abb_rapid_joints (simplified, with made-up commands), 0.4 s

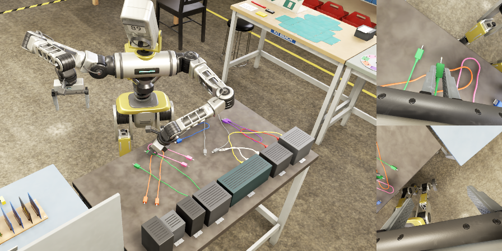R joints -2 119 25 114 125 -96 33, 321 -338 337, 0 0 -100, 0 -100 0, 110. L joints 86 24 -103 95 113 -60 -66, 372 -16 74, -29 -40 -87, -80 60 -1, 15. Torso joints 450. Base. Camera 1575 -195 1289, -73 21 -65, 22 97 8
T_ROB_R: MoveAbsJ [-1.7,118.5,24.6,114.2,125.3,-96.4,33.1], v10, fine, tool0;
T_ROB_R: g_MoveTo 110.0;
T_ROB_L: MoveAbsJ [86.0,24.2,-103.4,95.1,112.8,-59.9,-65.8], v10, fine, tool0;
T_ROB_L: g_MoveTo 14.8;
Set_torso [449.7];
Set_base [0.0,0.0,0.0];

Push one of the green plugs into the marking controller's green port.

T_ROB_R: MoveAbsJ [-1.7,118.7,24.7,114.0,125.5,-96.6,33.0], v10, fine, tool0;
T_ROB_L: MoveAbsJ [93.0,42.2,-107.8,110.8,105.5,-49.4,-38.8], v200, fine, tool0;
T_ROB_L: g_MoveTo 0.0;
Set_torso [447.6];
Set_base [0.1,0.1,0.0];
